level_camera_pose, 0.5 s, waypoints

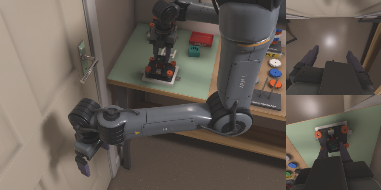R 77 757 936, 0 100 0, -96 0 30, 39. L -146 782 474, 0 100 0, 47 0 88, 94. Base. Camera 852, 0 72 69, 100 0 0
R519689484500600500404500530039 L463695369500600500547500588094 B500500500

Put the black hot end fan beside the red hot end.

R519691484500600500405500530028
